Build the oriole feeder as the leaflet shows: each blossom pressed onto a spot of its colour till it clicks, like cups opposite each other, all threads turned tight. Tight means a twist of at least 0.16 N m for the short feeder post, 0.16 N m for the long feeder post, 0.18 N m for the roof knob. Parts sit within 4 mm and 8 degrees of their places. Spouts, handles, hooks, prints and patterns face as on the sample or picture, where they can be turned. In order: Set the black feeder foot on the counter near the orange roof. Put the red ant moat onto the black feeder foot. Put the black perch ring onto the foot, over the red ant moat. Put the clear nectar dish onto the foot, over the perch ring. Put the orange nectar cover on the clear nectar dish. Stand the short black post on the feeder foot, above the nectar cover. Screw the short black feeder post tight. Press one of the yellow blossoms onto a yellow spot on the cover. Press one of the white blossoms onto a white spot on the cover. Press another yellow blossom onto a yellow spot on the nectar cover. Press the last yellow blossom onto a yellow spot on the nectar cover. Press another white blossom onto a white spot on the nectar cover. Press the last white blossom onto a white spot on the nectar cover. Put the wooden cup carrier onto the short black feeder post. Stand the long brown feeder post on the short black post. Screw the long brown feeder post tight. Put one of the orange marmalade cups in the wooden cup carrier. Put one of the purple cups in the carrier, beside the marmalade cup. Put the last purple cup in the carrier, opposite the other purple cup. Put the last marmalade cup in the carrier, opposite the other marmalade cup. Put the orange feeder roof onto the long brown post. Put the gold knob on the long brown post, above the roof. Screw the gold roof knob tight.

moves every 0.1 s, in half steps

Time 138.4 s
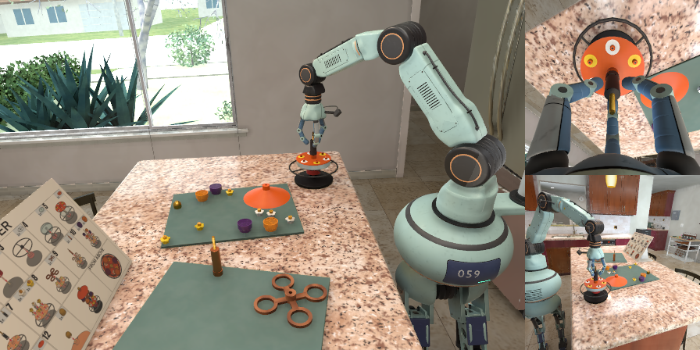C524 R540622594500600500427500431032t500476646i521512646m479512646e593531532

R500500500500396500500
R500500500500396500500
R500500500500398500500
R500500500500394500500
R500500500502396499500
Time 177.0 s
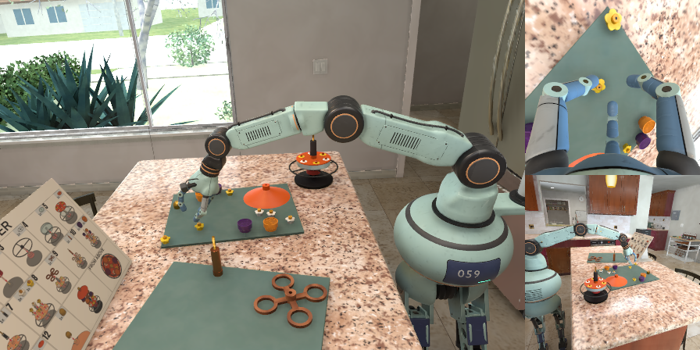C524 R437645515458591505465479591047t500469647i527516646m473516646e548573500

R502514499
R501528498
R501538498
R501540498
R502534499
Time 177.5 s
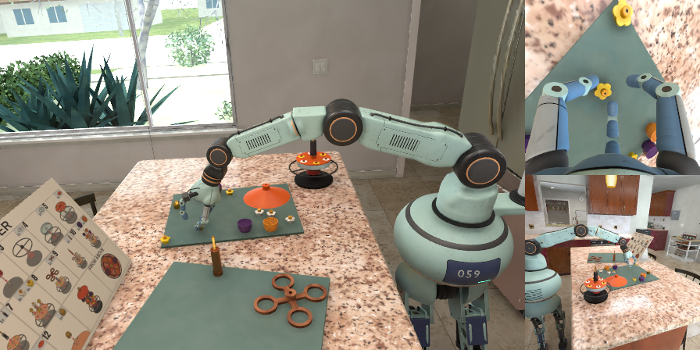C524 R437653514458591505465479591047t500469647i527516646m473516646e547575499

R502522499
R500510500
R500504500
hold
hold
Rt500507500m504498501
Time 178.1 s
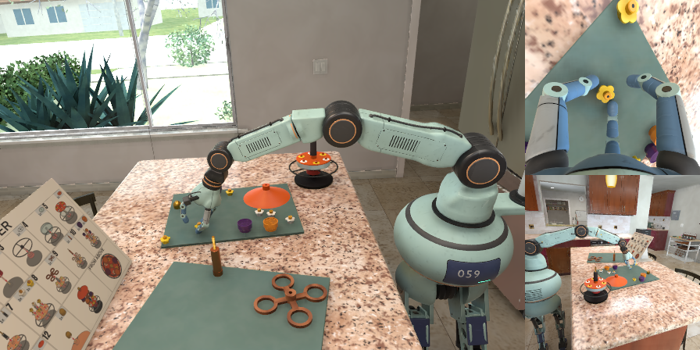C524 R437655514458590505465479591047t500469647i527516646m473516646e547576499

hold
Rt500507500m504498501
Rt500505500m504498501
Rm505497500
Rt500503500
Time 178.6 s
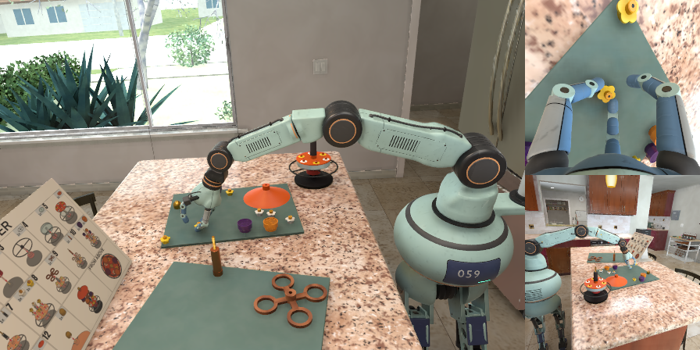C524 R438655514458591505465479591038t500477647i527516646m478514648e547576499

Rt500504499m505496499
Rt500506498m505495499
Rt500507498
Rt500508498
hold
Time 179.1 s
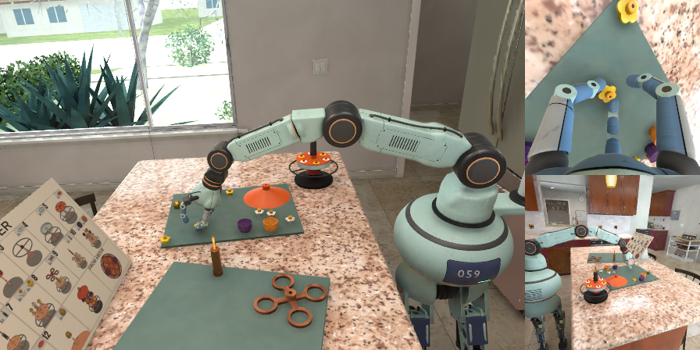C524 R438655514458590505465479591036t500480647i527516646m478514649e547576499

hold
R505488505
R515476510500502500500
R538468523499506498500
R562466536499508498500
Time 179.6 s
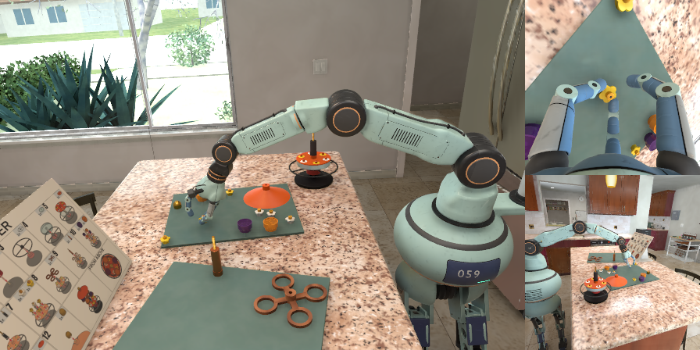C524 R443650518458591506467479592036t500481647i527516646m478515649e550569500

R580468546499510498500
R588472552499512498500
R590474553499514498500
R590474553499514498500
R590476553499512498500
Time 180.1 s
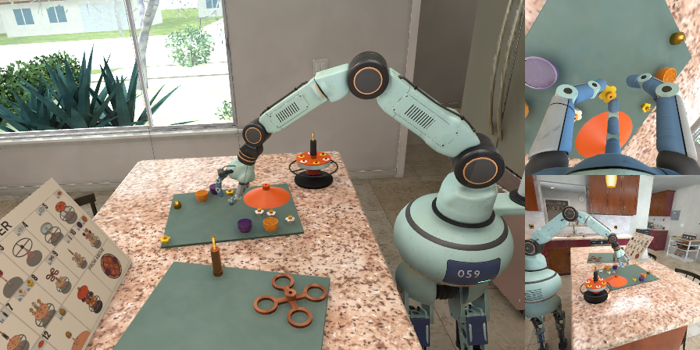C524 R467642532459591510478480595036t500481647i527516646m478515649e564546503

R590476553501512498500
R588474554501514498500
R588474554499514498500
R591476555499514498500
R591476555501512498500
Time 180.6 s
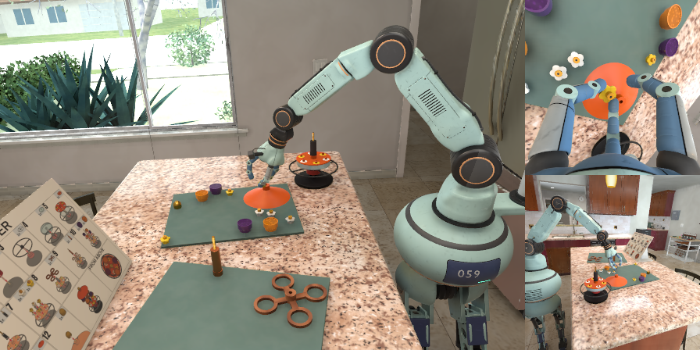C524 R492636547461591515490480597036t500481647i527516646m478515649e579531506

R590476553501512498500
R590474553499514498500
R591474555499514498500
R591474555501514498500
R588476554502514499500
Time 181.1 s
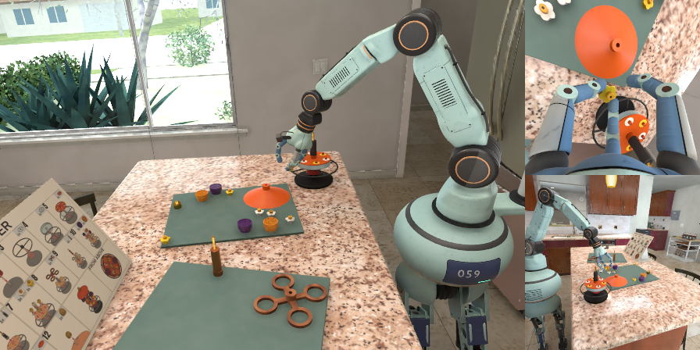C524 R517629562464591520502479598036t500481647i527516646m478515649e595522508

R588476554500512500500
R588478554499512498500
R586480553501512498500
R578486547502512499500
R565496538502510499500
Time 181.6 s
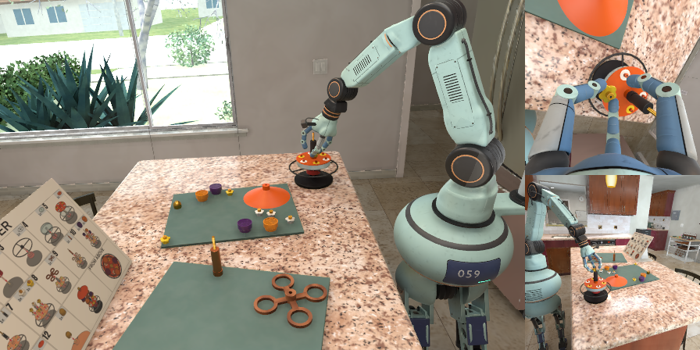C524 R539624576465591524513479597036t500481647i527516646m478515649e608517509

R543510525502506499500
R520518513500504500500
R507514504
R501504502
hold
hold
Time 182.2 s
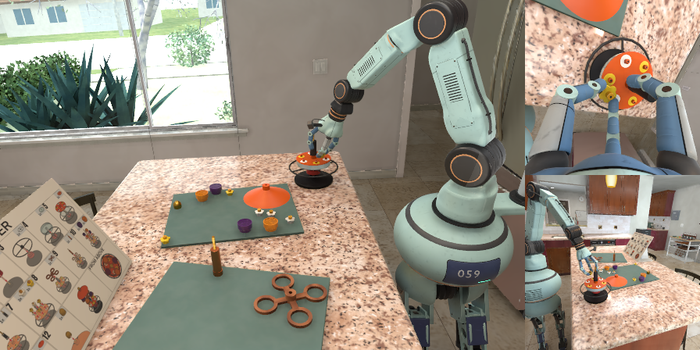C524 R544626578466591525515479597036t500481647i527516646m478515649e609517511

hold
hold
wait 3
R493504504503500497500
R486508508507502496500
R478510510511502495500
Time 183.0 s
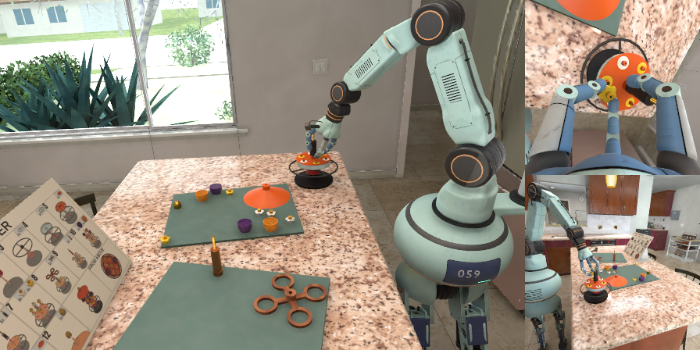C524 R542627580468590528515475596036t500481647i527516646m478515649e608517511

R477514508511502495500
R487516506
R496518501
R500514500
R500510500
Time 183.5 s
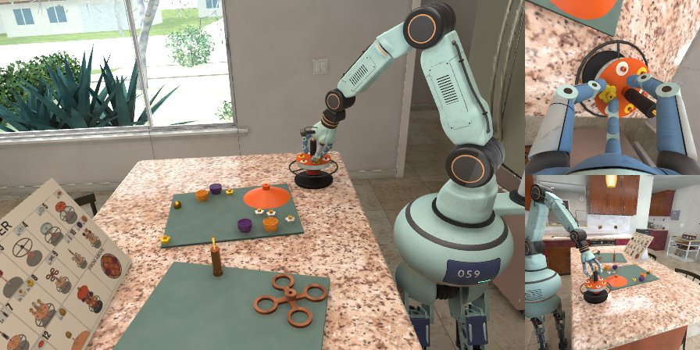C524 R539631581470590532516471594036t500481647i527516646m478515649e604519513

R500506500
hold
hold
Rt500495498m495503500
hold
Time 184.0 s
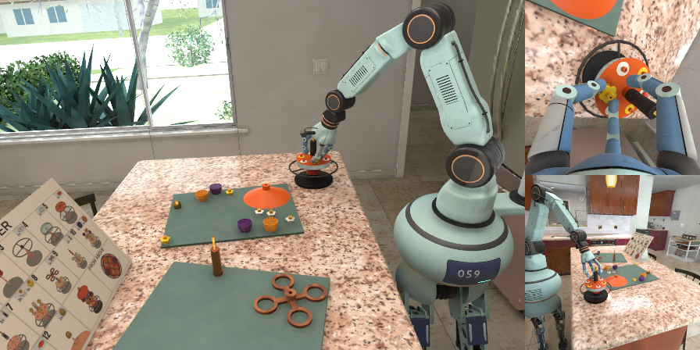C524 R539632581470590532516471594038t500479646i527516646m476516649e603519513

Rm496502499
Rt500492500m496502499
Rt500490502m497500499
Rt500491502m498500499
Rt500495501m499499499
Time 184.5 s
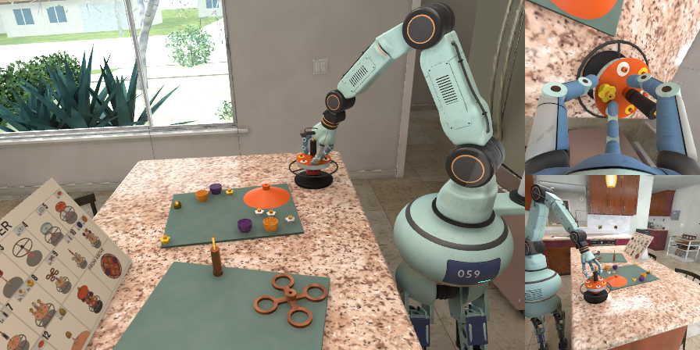C524 R539632581470590532516471594049t500467647i527516646m471518648e603519513

hold
hold
Rm499500499
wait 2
R500486500499500498500t500505500i496498500m505497500
R500474500m504497500
R500474500496498493500t500505500m504497500
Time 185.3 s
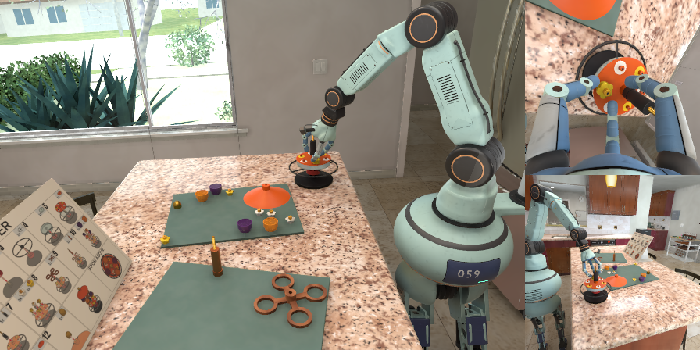C524 R539628581471590532515472595042t500471647i524514646m474515647e604518512

R501478502492494488500t500505500i496498500m505497500
R501484504487490483500t500501500i499499500m502499500
R503490503481488478500t500506498i493496497m508496497
R502494501479488477500t500503499i497498499m504498499
R502496501479488477500t500507498i492495497m509495497
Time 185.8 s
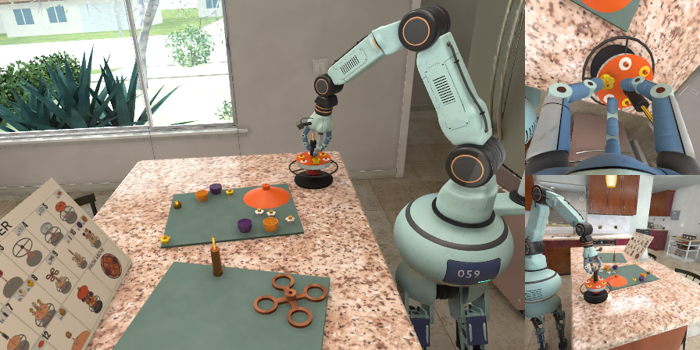C524 R540625581486598515501485599029t500477645i519511645m481511645e602521516

R502500501479488479500t500501500i500500501m501499500
R502506501482488480500t500505499i494496498m507496498
R501512502485490483500t500496501i505503502m495503502
R501518502488494489500t500496502
R501524502494496493500
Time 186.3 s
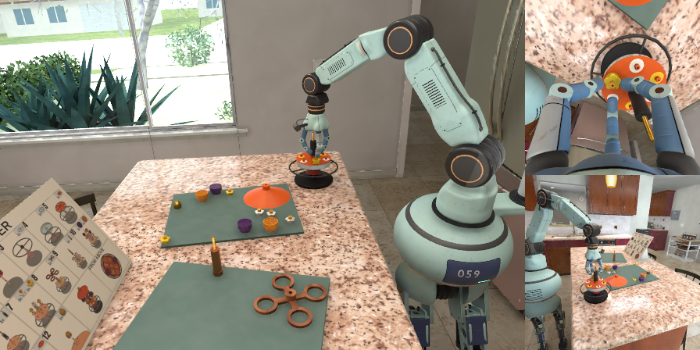C524 R541628581500600501491499600030t500476646i520511646m480511646e595526524

R502524499
R500514500500500500500
hold
R500502500
hold
Rt500506500i497498501m504498501
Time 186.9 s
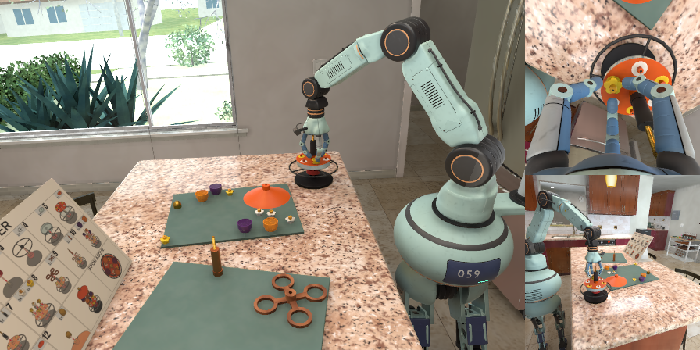C524 R541631581501600500491500600033t500475647i521512646m479512646e594528525

hold
Rt500506500i496498500m504498500
Rt500505500i495497500m505497500
Rt500502499i498499499m503498499
Rt500506497i492496496m509495496
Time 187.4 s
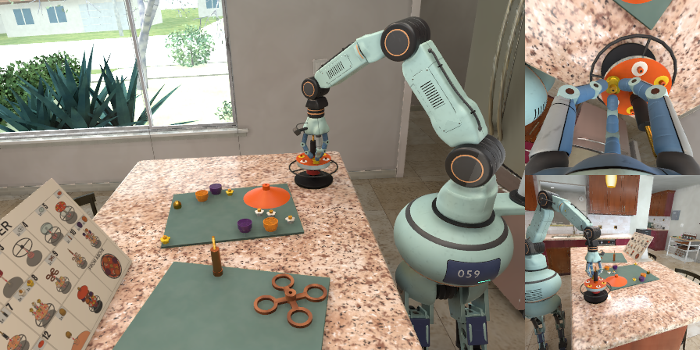C524 R541631581501600500491500600019t500483646i516509646m485509647e594528525

Rt500503499i497498499m503498499
Rt500506498i493496497m507496497
Rt500508496i490494495m510494494
R500504500t500497502i502501502m497502502
R500510500t500494503m494504503
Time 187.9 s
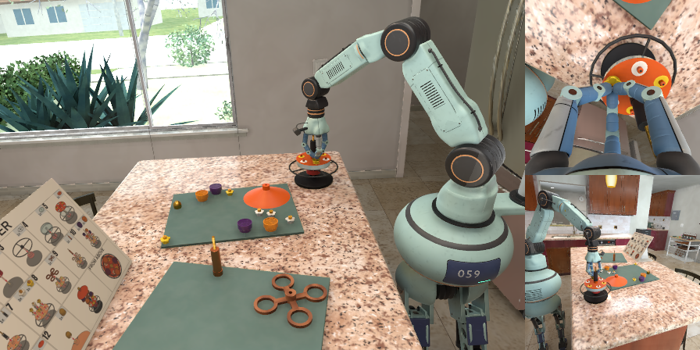C524 R541631581501600501491500600006t500488645i509505644m491505644e594528525

R500516500t500492504i507504505m492505505
R500518500t500497501i505503503m493504503
R500520500i505503503
R500526500
Ri506504504
Rm495504504
